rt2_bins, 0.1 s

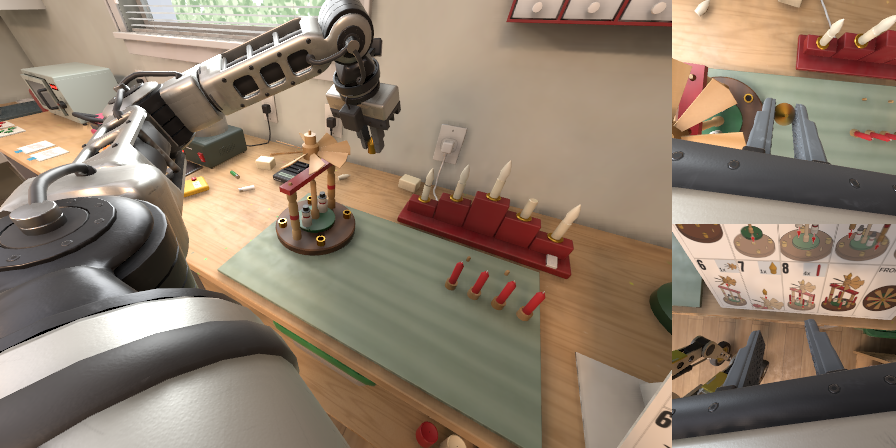R 367 -335 1095, 41 29 -87, 57 -82 0, 44. L 471 382 1119, 46 9 -88, 19 -98 0, 19. Base. Head 49 41. Camera 96 64 1329, 50 57 -65, 75 -66 0

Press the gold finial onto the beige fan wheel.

0 128 128 128 128 128 128 154 121 143 137 128 128 128 254 128 128 128 128 128
